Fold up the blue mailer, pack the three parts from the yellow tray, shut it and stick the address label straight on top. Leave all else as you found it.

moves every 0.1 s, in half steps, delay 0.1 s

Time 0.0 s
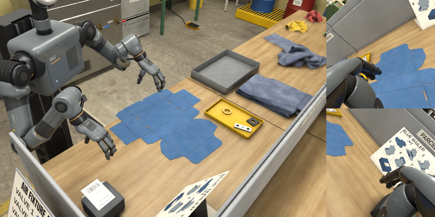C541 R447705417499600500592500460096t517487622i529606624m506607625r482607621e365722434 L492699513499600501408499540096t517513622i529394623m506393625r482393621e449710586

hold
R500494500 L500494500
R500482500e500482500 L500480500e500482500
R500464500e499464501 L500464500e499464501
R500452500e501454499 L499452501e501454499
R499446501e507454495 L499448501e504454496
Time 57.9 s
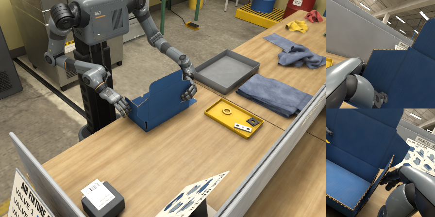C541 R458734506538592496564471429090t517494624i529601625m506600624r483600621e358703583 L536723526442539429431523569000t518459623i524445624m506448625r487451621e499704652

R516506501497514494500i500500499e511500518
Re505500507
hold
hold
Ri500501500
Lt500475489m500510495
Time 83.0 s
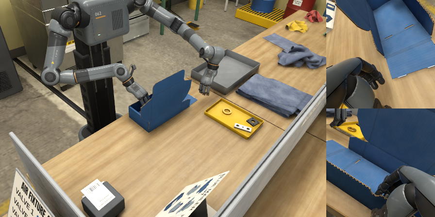C541 R484740530516597518576500435022t517527623i525566625m506566624r486567621e369700530 L574734561515595527544469584045t517484624i526423624m506422624r485423621e533674641

hold
R500500503
L500502503
hold
L501502501
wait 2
Lt500483500i501487500m500489501r499488501
Lt500478497i501489500m500487501
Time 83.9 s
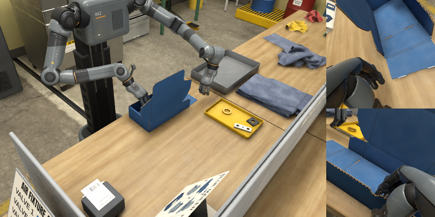C541 R484740530516597518576500435022t517527623i525566625m506566624r486567621e369700530 L573734561515595527544469584045t517483624i526422624m506422625r485422621e533674641

Lt503471492i501487500m500487501r499488500
Lt505472488i501487498m500487500r499487499
Lt506474485i501487498m500487499r499487498
Lt506477482i501488497m500487498r499487498
Lt505480482i501488497m500487498r499488497
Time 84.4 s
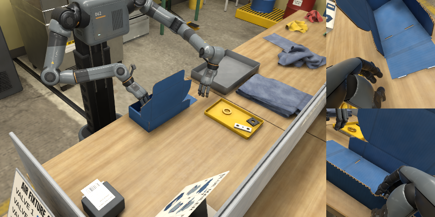C541 R484740530516597518576500435022t517527623i525566625m506566624r486567621e369700530 L573734561515595527544469584025t522441610i529400623m506399625r483400621e533674641

Lt504484485i501488496m500487497r499488496
Lt503488488i501488495m500487496r499488495
Lt503491492i501488495m500487496r499488495
Li501489494m500487495r499488494
Li501489493m500488494r499489494
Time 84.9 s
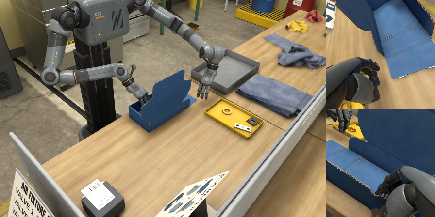C541 R484740530516597518576500435022t517527623i525566625m506566624r486567621e369700530 L573734561515595527544469584024t528419590i531380616m506378620r481380614e533674641

Rt500502500i500497500m500498500r500497500 Lt500499500m500488493r499489493
R501502501499500499500t500504500i500495500m500495500r501494500 L500508500i501491494m500489494r499490493
R503502503t500504500 L500512500t499500501i501492493r499492494
R502502504499500499500t500504500i500495500m500495500r501494500 L500514500t500500502i501494494m500494497r499494496
R502502504497500497500t500504500i500495500m500495500r501494500 L501516499i501495494m500495497r500496497
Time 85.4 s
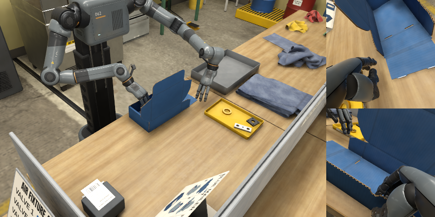C541 R484739530516597517576499435014t517531623i525561625m506561624r486561621e369700530 L573735561515595527544469584037t528417589i532366606m506362612r479364604e533675641

R503502503497500497500t500504500i500495500m500495500r501494500 L501516499t500500502i501493492m500495497r500496497
R503502503498500496500t500504500i499495500m500495500r501494500 L500516497i501493493m500496498r500496497
R504502504498500496500t500504500i500500499m500495500r500495499 L499516499m500497498
R503502503497500497500t500504500i500501500m500495500 L499514499m500497498r500497497
R503502503t500504500i500502500 L499514499m500496498
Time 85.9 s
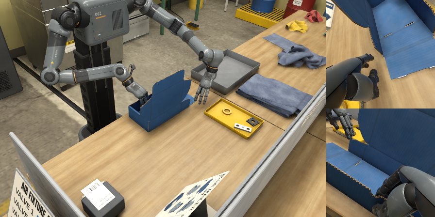C541 R484739531520597515576495435002t517536624i524556624m506554625r487552621e368701531 L573739560515595527544469584045t528418592i533357596m506355608r478358599e532676640

R503502503499502499500t500505498i500497499m500499499r500498500 L500512497m500497498r500498498
Rt502515494i499490496m500496497 L498510496m500496497
R503504503t503525488i499485494m500492495r500496499 L497506492500502500500m500496496
R501510501503500506500t504526487i499486494m500491495r500495498 L486502477501508499500
R501516501509500511500t504525488i499486494e503490481 L475498462506514497500
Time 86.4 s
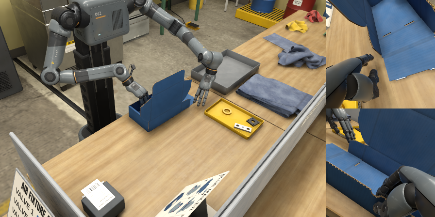C541 R485740531520597514575494434000t517540623i524554624m506553624r487551621e368701532 L572741558515595527545469583048t528418592i533357596m506348603r478356597e532677637

R501518501511500512500 L471496466506522497500t500501501
R500520503508500510500 L474498484501530499500
R499522504505500507500 L471500506500530500500
L464500524500526500500t500500501
L449496532500518500500i500499499
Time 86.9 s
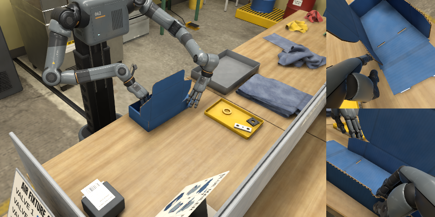C541 R485740531515597520576502435000t517539622i524554623m506552624r487550621e371700529 L563739553523594525562466570050t528418593i533357597m506347602r478356597e532677636

L437490534501510501500i500498497e498502552
L432492527501496501500i500497495e495504547
L427500518500486503500e489510539
L425510505500482503500
L429514492500480503500i500501501
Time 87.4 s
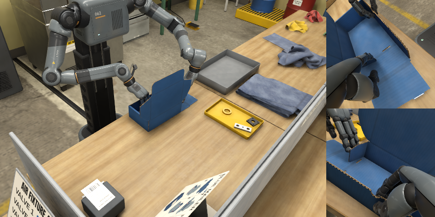C541 R485740531514597520576502435000t517539622i524554623m506552624r487551621e371700529 L543738560523594526561466572050t528418594i534355592m506348602r478356597e529679649

L432514471501480501500i500502503m500498498
L444508452500480500500i500502504m500497497
L459504452499484501500m500498498
L480504468499490501500m500501500r500498498
L497504492i500500499m500501501r500497497
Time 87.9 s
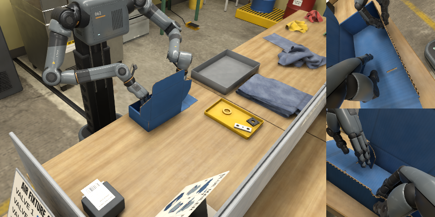C541 R485740531515597520576502435000t517539622i524554623m506552624r487550621e371700529 L529739551518594529549466580051t528418594i533356596m506345600r478357598e526684644

L508504515500502500500i500499498m500501501r500497496
L523502546500506500500i500498497r500497496
L536502570i500496495r500497495
L545504573500490500500r500496495
L543504563500474500500
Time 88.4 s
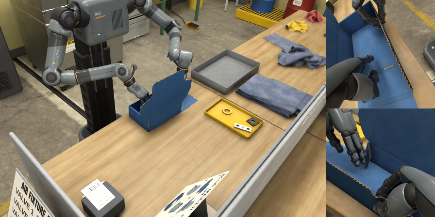C541 R485740531514597520576502435000t517539622i524554623m506552624r487551621e371700529 L534739561519594529550466580050t528418594i533356595m506347601r478354595e526681655

L531500564501468499500i500500499r500498498
L519496571503466494500i500501501r500501501
L505490580505468491500i500502502r500502502
L494486584507470490500i500502503r500503504
L491486578508474491500
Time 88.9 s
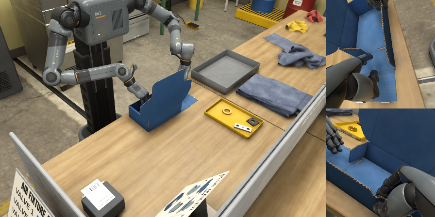C541 R485740531514597520576502435000t517539622i524554623m506552624r487550621e371700529 L538737581514593535523463590050t528418594i534356594m506347601r478354594e522675674

L492488563508478491500r500502502
L496494534
L501502511503496500500
Li500500499
hold
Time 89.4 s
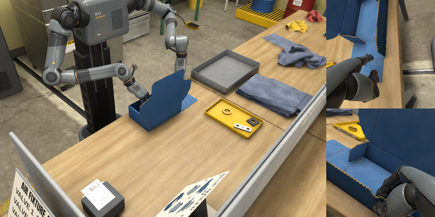C541 R485740531514597520576502435000t517539622i524554623m506552624r487550621e371700529 L536734592514590541509458590050t528418594i533357597m506347601r478356597e519671682

Li500500499
Li500500501
L504504501i500500501
hold
Li500499498
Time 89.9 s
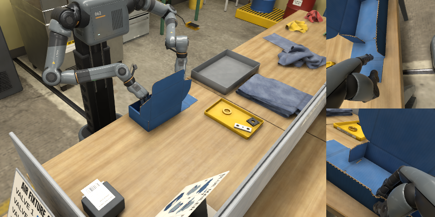C541 R485740531514597520576502435000t517539622i524554623m506552624r487550621e371700529 L537734592514590541509458590050t528418594i533357597m506347601r478356597e519671681

L504502501i500497496
hold
Li500496495
R497520503 L487506515500496497500i500498497
L459506539500490492500
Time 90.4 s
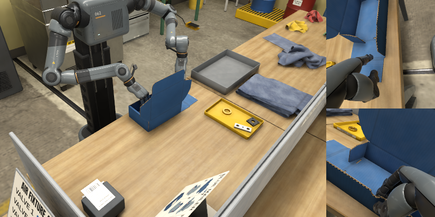C541 R485740531514597520576502435000t517539622i524553623m506552624r487550621e371700529 L536734593514590541507458590051t528418594i534355593m506347601r478356597e519671683

R497518503 L439506553498488490500i500501501
R496516504 L437506551498488490500i500503503
R499516504 L442508525500490492500
L447508490
L454506464501498499500
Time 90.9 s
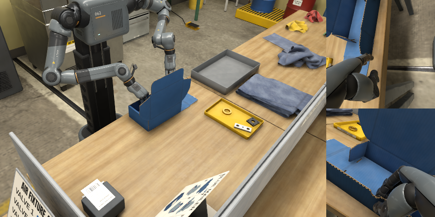C541 R485740531514597520576502435000t517539622i524554623m506552624r487551621e371700529 L518735599518589542495459591049t528418594i533358596m506347601r478356597e510670692

L464506456
L485504451500500494500
L517502443498500485500
L526500429499502480500
L520498418499504483500m500496495r500496496
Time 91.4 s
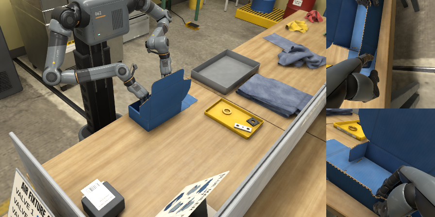C541 R485740531514597520576502435000t517539622i524553623m506552624r487551621e371700529 L518735586526587542490459591048t528418594i533358596m506349604r478357598e514683677

L510496420498506487500m500494493
L501498431498512493500m500493492
L492498444498522496500i500498498m500499499r500501501
L485502460499532499500m500503503
L486504477499530501500m500501501r500501501
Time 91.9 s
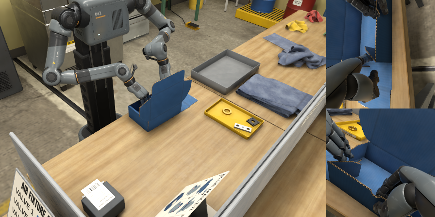C541 R485740531514597520576502435000t517539622i524554623m506552624r487550621e371700529 L518734568538585537501460592049t528418594i533359598m506346601r478355597e518688661

L491504489499522501500i500499499m500497496
Lm500496495
L504504504500496500500
L513502512500484500500t499501503m500499499
L522502520501474501500t499501502i500500501
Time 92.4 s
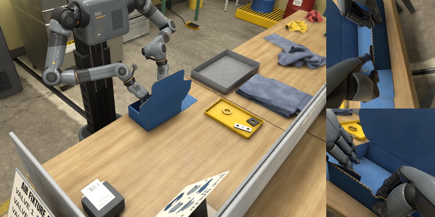C541 R485740531514597520576502435000t517539622i524554623m506552624r487550621e371700529 L517734568540585535505461592051t528418594i533357596m506344598r478356597e518688661

L533504535500472506500t500500501m500501501
L542504552501478511500t500499499
L546506566502486518500t500499498i500500499m500501501
L540506572501492523500i500498497m500502502
L532508575500498527500i500497496
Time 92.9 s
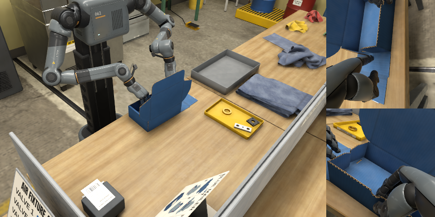C541 R485740531514597520576502435000t517539622i524554623m506552624r487550621e371700529 L526735582522588541493459591049t527418594i533358598m506346600r478356597e517682674

L525512577499504531500
L523514575496506529500
L526516572494508522500i500497496e480458555
L535524569492512515500e478464545
L544534567490514508500e479468538
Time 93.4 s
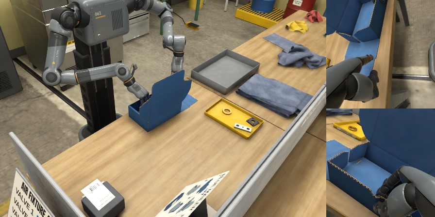C541 R485740531514597520576502435000t517539622i524554623m506552624r487550621e371700529 L532738601504593536509464593050t527418594i534355595m506347601r478356597e511669691

L547538561490516505500
L542538555490516502500i500499499
L532530537493510499500
L515516519
hold
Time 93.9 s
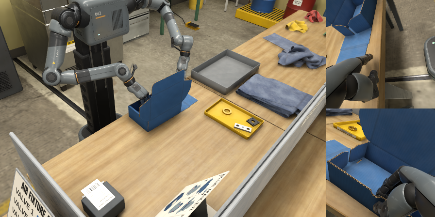C541 R485740531514597520576502435000t517539622i524554623m506552624r487550621e371700529 L540746613506596528519471594051t527418594i534354593m506347601r478356597e508664697

hold
L503504500
R504504498506500508500 L504504498500502500500
R511484488516500518500 L508504497
R520464478524500524500 L510504495501502501500
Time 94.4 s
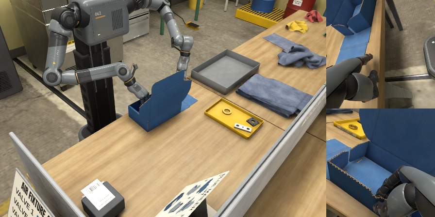C541 R485739530509596525575510435000t517539623i524554623m506552624r487550621e374700526 L541746612507596528520471594051t527418594i534354593m506347601r478356597e508664696

R524452476525500526500 L510504495501502501500i500501501
R523450480527500524500 L510504495500504500500
R520452483525500523500 L510504495i500501501
R515464487518500519500 L514506488499506501500i500502502
R510482492509500511500 L522506479499508501500
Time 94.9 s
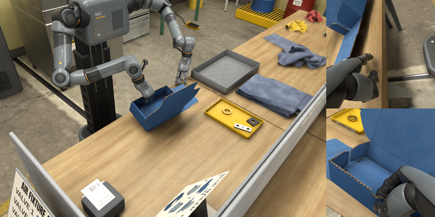C541 R490726525490588546570539440000t517539623i524554623m506552624r487550621e390695518 L543746610507596528523471593050t527418594i533356595m506347601r478356597e511666694

R506494497 L535506464497512500500
L548508447496518502500
L551508438493522502500
L544510445493522502500
L520512448492522503500
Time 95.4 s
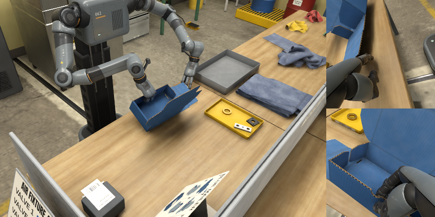C541 R490725525488587548569541441000t517539623i524554623m506552624r487550621e391695517 L555748596510597523539475589049t527418594i533357596m506347601r478356597e520673680

L490514442487520505500
R502502504501498501500 L464514435485518508500
L451514432485516508500m500500501
R501504501499500501500 L456512444487512505500
R500506503497500500500 L473510467492506503500m500501501
